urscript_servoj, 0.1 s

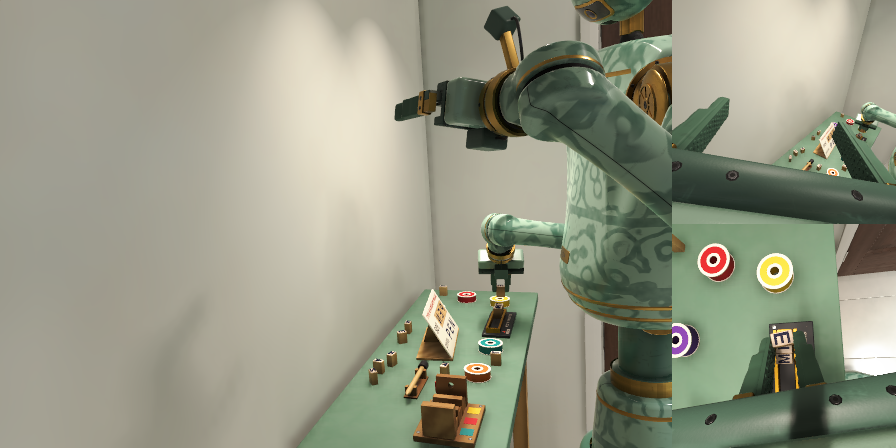R joints -21 6 8 121 18 -121 128, 220 -414 91, -3 -53 -85, -100 8 -1, 21. L joints -2 55 42 112 -74 89 -82, 362 366 549, 48 -88 -7, -87 -45 -20, 110. Torso joints 485. Base. Camera 385 1116 553, 17 -97 -17, -98 -15 -9
servoj([-0.3667, 0.1120, 0.1460, 2.1205, 0.3197, -2.1079, 2.2296]) # right
rq_move(207) # right
servoj([-0.0340, 0.9534, 0.7298, 1.9591, -1.3000, 1.5553, -1.4337]) # left
rq_move(0) # left
set_torso([0.485])
set_base([0.000, 0.000, 0.0000])

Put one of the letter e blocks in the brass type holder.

servoj([-0.2747, -0.0051, 0.1017, 2.0247, 0.2176, -2.1647, 2.3494]) # right
rq_move(255) # right
servoj([-0.0343, 0.9524, 0.7307, 1.9607, -1.2997, 1.5551, -1.4330]) # left
